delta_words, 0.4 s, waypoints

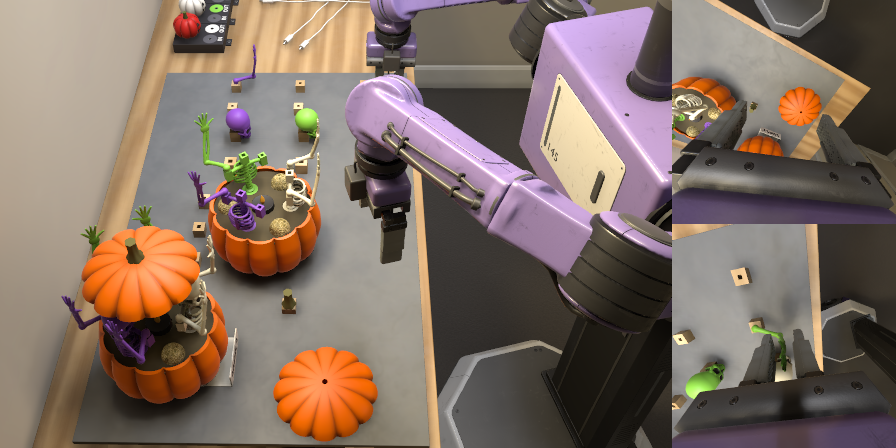R 89 1016 1226, -3 100 1, 100 3 -2, 26. L 47 808 682, 0 100 0, 25 0 -97, 94. Base. Camera 1100, -1 76 65, 100 2 0

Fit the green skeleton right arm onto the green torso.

R left 1 up 3 near 1 close 20 L right 0 B500500500
